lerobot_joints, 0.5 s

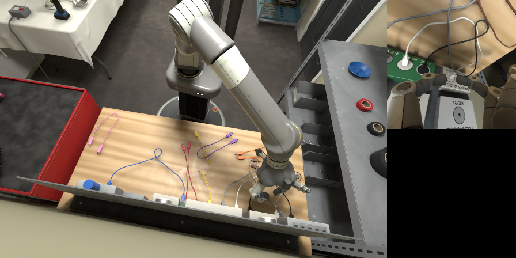R joints -11 33 44 92 -53 48 -66, 573 472 960, 35 29 -89, -57 82 4, 18, tips 0 -22 157, 30 124 157, 0 20 160, -30 121 160. Torso joints 645. Base. Camera 760 216 1666, -45 -11 -89, -30 95 3
{"j1.pos": -11.4, "j2.pos": 33.1, "j3.pos": 44.4, "j4.pos": 92.1, "j5.pos": -52.8, "j6.pos": 47.8, "j7.pos": -65.8, "grip.pos": 12, "thumb_x.pos": 0.0, "thumb_y.pos": -21.9, "thumb_z.pos": 157.5, "index_x.pos": 30.3, "index_y.pos": 124.3, "index_z.pos": 157.2, "middle_x.pos": 0.0, "middle_y.pos": 19.7, "middle_z.pos": 159.8, "ring_x.pos": -30.3, "ring_y.pos": 121.2, "ring_z.pos": 160.2, "t1.pos": 644.9, "forward.pos": 0.0, "left.pos": 0.0, "turn_left.pos": 0.0}

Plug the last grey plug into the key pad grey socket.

{"j1.pos": -11.7, "j2.pos": 36.8, "j3.pos": 44.5, "j4.pos": 89.3, "j5.pos": -51.9, "j6.pos": 52.3, "j7.pos": -71.0, "grip.pos": 13, "thumb_x.pos": 0.0, "thumb_y.pos": -22.5, "thumb_z.pos": 157.9, "index_x.pos": 30.3, "index_y.pos": 125.0, "index_z.pos": 156.5, "middle_x.pos": 0.0, "middle_y.pos": 20.7, "middle_z.pos": 160.2, "ring_x.pos": -30.3, "ring_y.pos": 124.8, "ring_z.pos": 157.1, "t1.pos": 644.9, "forward.pos": 0.2, "left.pos": 0.0, "turn_left.pos": 0.0}
